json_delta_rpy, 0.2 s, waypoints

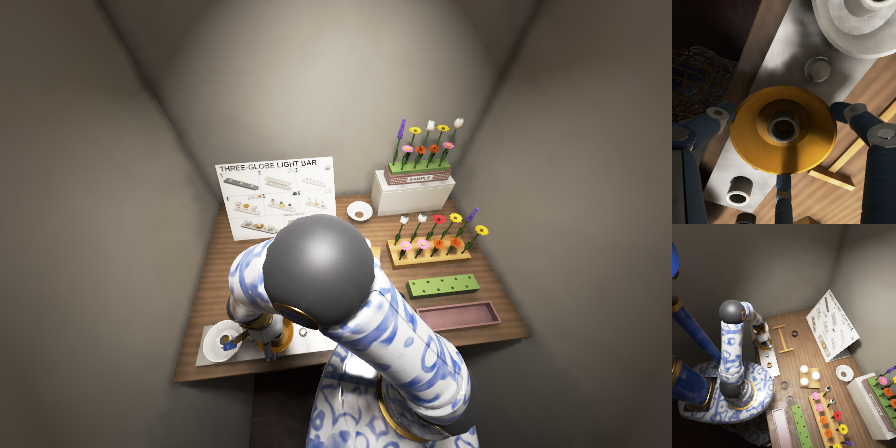R 140 364 68, 2 -1 -100, 96 27 2, 103, tips 0 -61 147, 52 29 147, -51 29 147. Base. Camera 14 164 777, 61 11 -79, 17 -98 0

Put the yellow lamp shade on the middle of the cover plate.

{"arm": {"position": {"x": 0.0, "y": 0.2, "z": -9.0}, "rotation": {"roll": 0.1, "pitch": 0.0, "yaw": 0.0}, "grip": 0.62, "thumb": {"thumb_x": 0.0, "thumb_y": 6.9, "thumb_z": 0.3}, "index": {"index_x": -10.2, "index_y": -5.1, "index_z": 0.0}, "middle": {"middle_x": 10.7, "middle_y": -5.1, "middle_z": 0.0}}, "base": {"forward": 0.1, "left": 0.0, "turn_left": 0.0}}
